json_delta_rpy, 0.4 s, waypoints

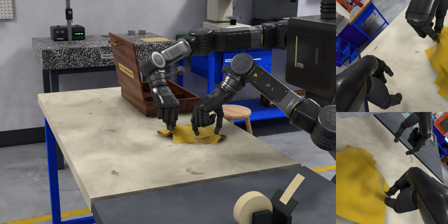R 559 -67 42, 0 1 -100, -12 99 1, 0, tips 16 35 125, 19 49 125, 6 45 62, -10 43 56, -22 42 51. L 507 98 75, 1 0 -100, -99 13 -1, 29, tips 15 -16 124, 15 -77 125, 6 -44 75, -10 -40 66, -21 -39 60. Base. Camera 1103 1321 535, -34 -90 -28, -93 36 0

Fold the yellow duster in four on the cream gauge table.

{"right": {"position": {"x": 0.3, "y": -3.0, "z": -1.3}, "rotation": {"roll": 7.9, "pitch": 0.8, "yaw": 0.0}, "thumb": {"thumb_x": 0.8, "thumb_y": 15.6, "thumb_z": -4.9}, "index": {"index_x": 0.3, "index_y": -12.0, "index_z": -5.0}, "middle": {"middle_x": 0.0, "middle_y": 0.0, "middle_z": -0.1}, "ring": {"ring_x": -0.2, "ring_y": 0.4, "ring_z": -0.2}, "little": {"little_x": 0.6, "little_y": -0.4, "little_z": 0.1}}, "left": {"position": {"x": 12.4, "y": -65.7, "z": -18.5}, "rotation": {"roll": -0.4, "pitch": -5.1, "yaw": 12.1}, "thumb": {"thumb_x": 0.1, "thumb_y": 0.2, "thumb_z": 0.0}, "index": {"index_x": 0.0, "index_y": 0.2, "index_z": 0.1}, "middle": {"middle_x": 0.0, "middle_y": -0.1, "middle_z": 0.3}, "ring": {"ring_x": 0.0, "ring_y": 0.0, "ring_z": -0.2}, "little": {"little_x": 0.2, "little_y": -0.1, "little_z": 0.1}}}
